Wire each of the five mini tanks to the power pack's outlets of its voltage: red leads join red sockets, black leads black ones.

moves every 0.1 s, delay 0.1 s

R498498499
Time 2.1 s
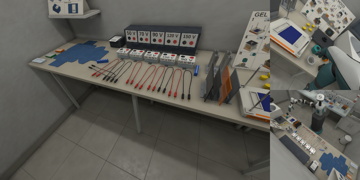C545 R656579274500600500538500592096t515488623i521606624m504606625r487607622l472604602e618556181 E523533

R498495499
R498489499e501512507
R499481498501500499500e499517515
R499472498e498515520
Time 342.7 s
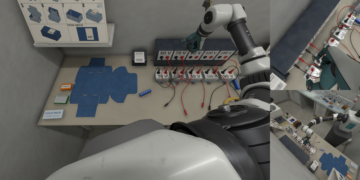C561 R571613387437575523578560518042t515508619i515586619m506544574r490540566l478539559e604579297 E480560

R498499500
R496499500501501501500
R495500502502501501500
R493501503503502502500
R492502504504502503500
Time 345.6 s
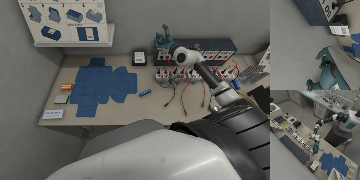C561 R537592398462446575471584546042t515508619i515586619m506544574r490540566l478539559e598603282 E480560

R525446501501508548500
R531452501500509548500
R535461502498509548500
R539469503496509548500
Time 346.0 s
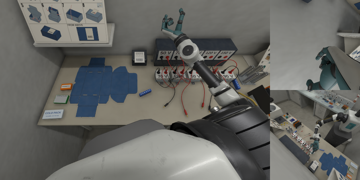C561 R549573399507436576433553551042t515508619i515586619m506544574r490540566l478539559e598603282 E480560

R542479503495510548500
R543490503494511547500
R542501503492511547500
R540511502490512547500
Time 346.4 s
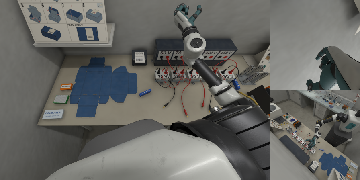C561 R570568400555465576420505560042t515508619i515586619m506544574r490540566l478539559e598602282 E480560

R536520501489512545500
R531529499487513544500
R525535496485513542500
R518540493483513539500
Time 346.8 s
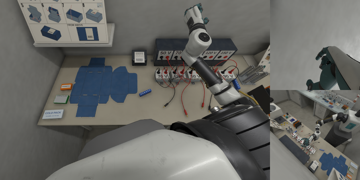C561 R583581400572515567438473573042t515508619i515586619m506544574r490540566l478539559e598602283 E480560

R514543492481512533500
R513545491477510523500
R516543492474506511500
R518540492472501501500
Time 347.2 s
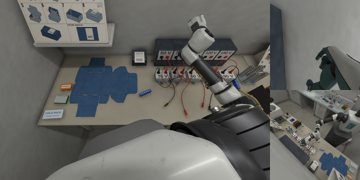C561 R589599396569555547457478588042t515508619i515586619m506544574r490540566l478539559e599600284 E480560

R518537491471497496500
R516535488471494495500
R513532485471491496500
R512530483471489497500
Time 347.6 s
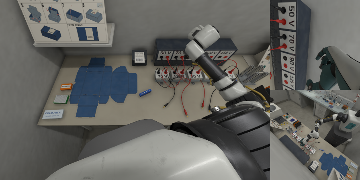C561 R595612392570565531453509587042t515508619i515586619m506544574r490540566l478539559e601597285 E480560

R511528480471487496500
R512527477471485495500
R512526475471483496500
R512523474472482497500
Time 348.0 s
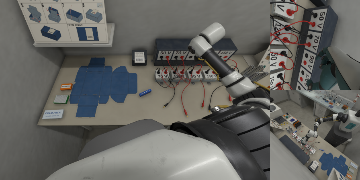C561 R600624384570570518440542568042t515508619i515586619m506544574r490540566l478539559e604592286 E480560

R510519474474481498500
R508515475477480500500
R506513475478480502500
R505511476479480504500
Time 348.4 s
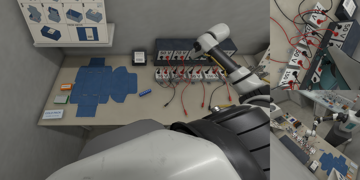C561 R604631374567573512428561534042t515508619i515586619m506544574r490540566l478539559e606587287 E480560

R503508477481480505500
R502505478483481506500
R501504479485481506500
R500502480486482507500
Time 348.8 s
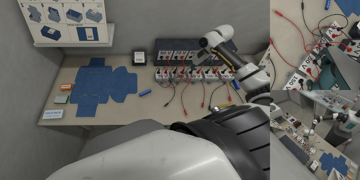C561 R605635366560580509420560499042t515508619i515586619m506544574r490540566l478539559e609583287 E480560

R498501482488483508500
R498500483489485508500
R497499484490486508500
R497498486491487508500
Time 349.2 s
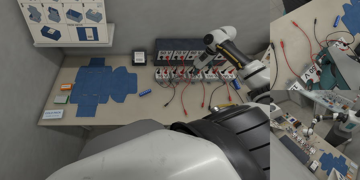C561 R604637359549587509418550473042t515508619i515586619m506544574r490540566l478539559e610579287 E480560

R497497487492488508500
R497496489494489508500
R497496490495491507500
R497497491496492506500
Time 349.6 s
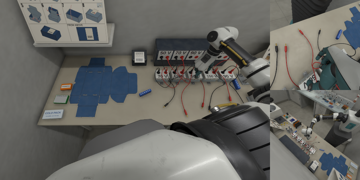C561 R603636355539592507419538456042t515508619i515586619m506544574r490540566l478539559e611577287 E480560

R497497492496493505500
R498497494497494505500
R498497495498496504500
R498497496499497502500
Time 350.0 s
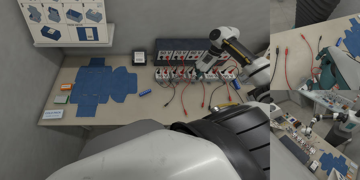C561 R602636352531595506421529446042t515508619i515586619m506544574r490540566l478539559e611576287 E480560

R499498497499499501500
hold
R499499499
hold
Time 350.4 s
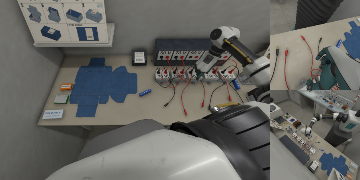C561 R602636352530595505421528445042t515508619i515586619m506544574r490540566l478539559e612575287 E480560

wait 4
R499498498
hold
hold
R499498499
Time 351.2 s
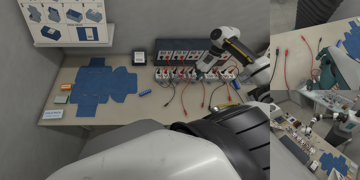C561 R602636352530595505421528445042t515508619i515586619m506544574r490540566l478539559e612575287 E480560

hold
R499500496499499499500
R499506484495496498500
R499513469491494497500
R500522455486494496500
R501529446483495497500
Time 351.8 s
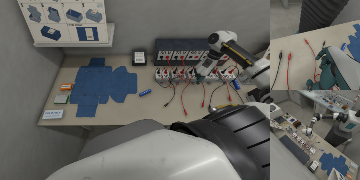C561 R602639344532595500425526440042t515508619i515586619m506544574r490540566l478539559e613574286 E480560

R502533441481498499500
R504535441481501501500
R505536443482507502500
R505537448484511503500
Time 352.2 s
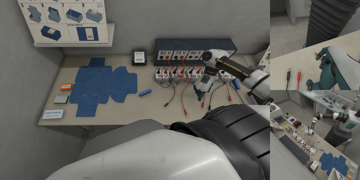C561 R604654320532591475425509435042t515508619i515586619m506544574r490540566l478539559e614578279 E480560

R504535461487516504500
R502529475491516504500
R500517489496511502500
R499506496
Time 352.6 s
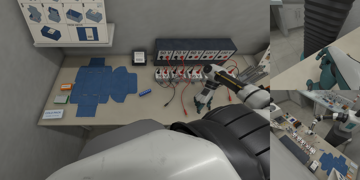C561 R604665308523588459415498448042t515508619i515586619m506544574r490540566l478539559e612586275 E480560

R499499500500501500500
hold
hold
hold
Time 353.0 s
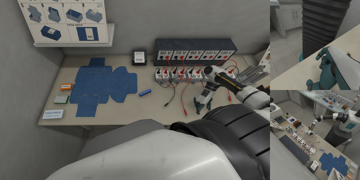C561 R605666308521588458413497450042t515508619i515586619m506544574r490540566l478539559e611587274 E480560

hold
hold
R499498501
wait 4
B499497500
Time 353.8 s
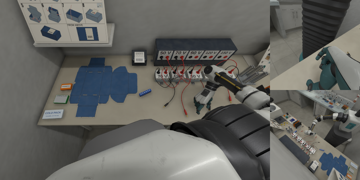C561 R605666308521588458414497450042t515508619i515586619m506544574r490540566l478539559e611587274 E480560

B497492500
B495487500
B494483500
B492478500
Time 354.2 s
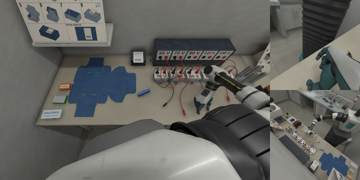C561 R605666308521588458413497450042t515508619i515586619m506544574r490540566l478539559e612588275 E480560

B491474500
B489470500
B488467500
B487464500
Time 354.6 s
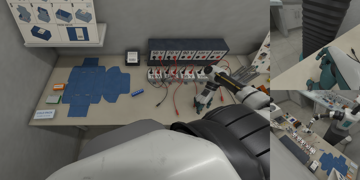C561 R605666308522588458414497450042t515508619i515586619m506544574r490540566l478539559e610588274 E480560

B487463500
B486461500
B486460500
B485460500
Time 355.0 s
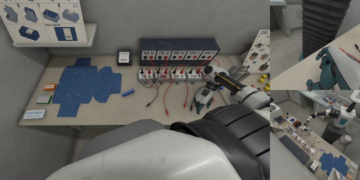C561 R605666308521588458414497450042t515508619i515586619m506544574r490540566l478539559e611587274 E480560

B485459500
B486461500
B487462500
B487464500
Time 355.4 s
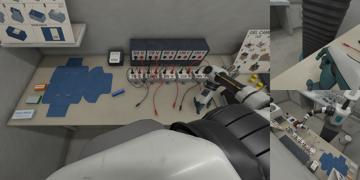C561 R604666308521588458414497450042t515508619i515586619m506544574r490540566l478539559e609587275 E480560

B488467500
B489470500
B490474500
B491477500
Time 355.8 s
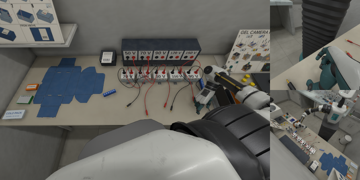C561 R604666308521588458413497450042t515508619i515586619m506544574r490540566l478539559e609587274 E480560

B493481500
B495486500
B497491500
hold
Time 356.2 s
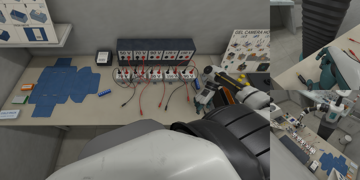C561 R604666308521588458413497450042t515508619i515586619m506544574r490540566l478539559e610587274 E480560

hold
hold
hold
hold
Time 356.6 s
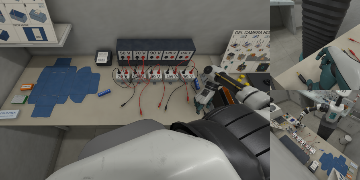C561 R605666308522588458414497450042t515508619i515586619m506544574r490540566l478539559e612587274 E480560

hold
R504509494
R508518490
R509524488
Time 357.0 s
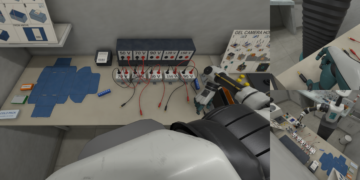C561 R605668307521588458413497450042t515508619i515586619m506544574r490540566l478539559e611588274 E480560

R507522491
R503517495
R500511498
R494504500500500500500
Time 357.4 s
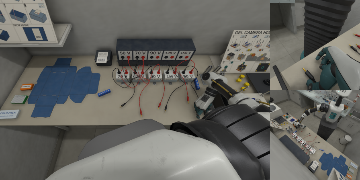C561 R608676304521588458413497450042t515508619i515586619m506544574r490540566l478539559e607595272 E480560

R488500501500501500500
R480499502500503501500t498500500
R472499504499505502500
R465499507499509503500t497500499
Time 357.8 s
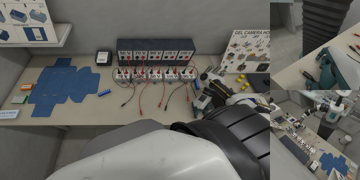C561 R604677305520588458412497452043t517507619i515586619m506544574r490540566l478539559e606597272 E480560

R461498510499513503500t496501499
R462498513499517503500t495501500
R465498515499519503500
R473499514499518502500
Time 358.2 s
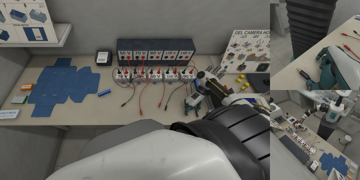C561 R591676309510588454406494467043t516507618i515586619m506544574r490540566l478539559e604599273 E480560

R481499510500514502500t496501500
R489499506500508501500
hold
R497500500500501501500t496501500
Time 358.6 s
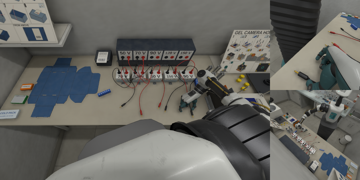C561 R584676312502588453402493482043t516507618i515586619m506544574r490540566l478539559e604599273 E480560

hold
hold
R502491501500510498500t499508492i501488488
R508484503500519495500t500512488
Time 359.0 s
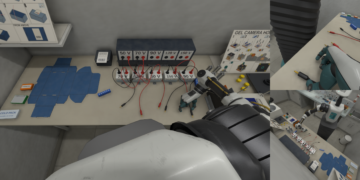C561 R584676312502588453402493483042t515507618i515585619m506544574r490540566l478539559e604599273 E480560

R518484506500522494500t502511490i501491491
R522493507500517496500t502509495i501493498
R517499505500510498500t502510499i501495500
Ri501495500
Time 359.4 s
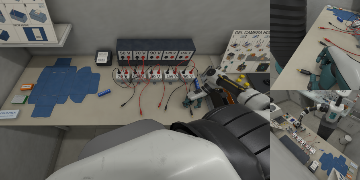C561 R590673315496588453400499507020t516522607i517571608m506544574r490540566l478539559e612587273 E480560

Rt501503500i500499500
Rt500502498i501491497m500500499r500500499l500500499
R499499500t500499499i500497500m500500501r500500501l501500500
Rt500501499i500499500r500500501
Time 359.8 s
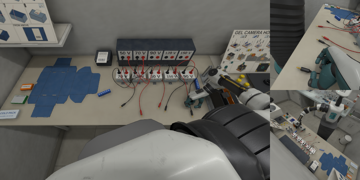C561 R591673315495588453400500509011t517528606i518564606m506544573r490540565l478539559e612587273 E480560

Rt501511496i502490496m500500499r500500499l500500499
Rt500501500i500500501m500499500r500500499l500500501
Rt500498502i499503502r501500500
Rm500500501r500500501l500500501
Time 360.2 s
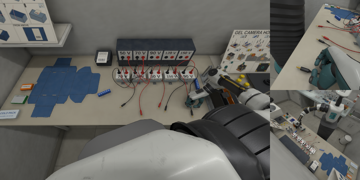C561 R592673315495588453400500509005t518532604i518561606m506543574r490540565l479539559e612587273 E480560

Rt500498501
hold
hold
hold
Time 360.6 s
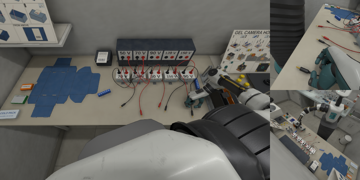C561 R592673315495588453400500509010t517529606i517565608m506543574r490540566l478539560e612587273 E480560

hold
hold
hold
Rt499492500i499508499
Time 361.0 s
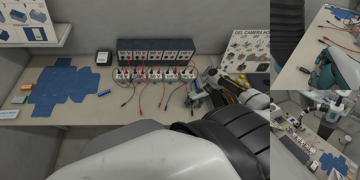C561 R592673315495588453400500509010t517529606i517565608m506543574r490540566l478539560e612587273 E480560

Rt497483507i497519508
Rt496480512i498517510
Rt498486510i499512509
Rt498494505i500505504
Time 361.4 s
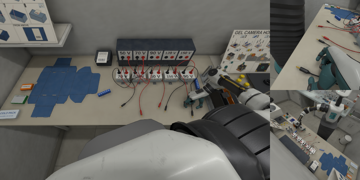C561 R592673315495588453400500509040t514509617i515584618m506544574r490540566l478539560e612587273 E480560

hold
Rt501500500
hold
hold
hold
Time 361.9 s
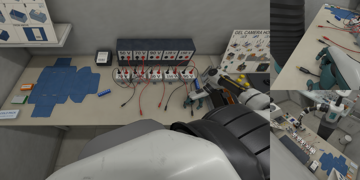C561 R592673315495588453400500509043t515507618i515587620m506544574r490540566l478539560e612587273 E480560

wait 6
R497498497
R493499490500504499500
R489501484500507499500
R490505483
R491507487500504500500
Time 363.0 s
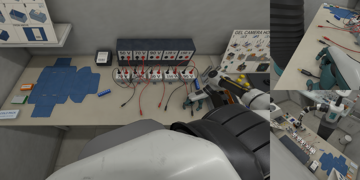C561 R590673312494588453401500513043t515507618i515587620m506544574r490540566l478539560e614583272 E480560

R495508493
R496506498
R496503501
R493501501
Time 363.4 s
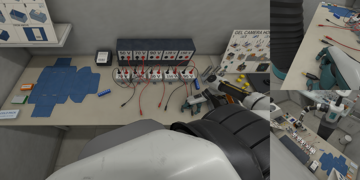C561 R587677309492588453401500517043t515507618i515586620m506544574r490540566l478539560e614585269 E480560

R491499501
R491499501501500500500i500501500
hold
hold
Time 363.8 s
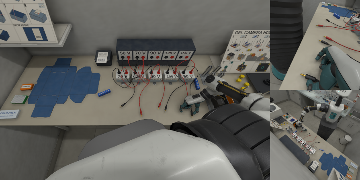C561 R585677309492588454401500517042t516507618i515586619m506544574r490540566l478539560e614585269 E480560

hold
hold
R501499498t499504496i500496493
R504500497500499500500t500506492
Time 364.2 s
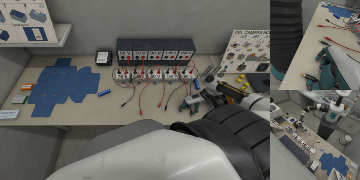C561 R585677309492588454401500517042t516507618i515586619m506544574r490540566l478539560e614585269 E480560

R505501496i500496492
R504502497t501504493i501496494
R502503497t501504495i501495495
R502503497t501504497i501495498
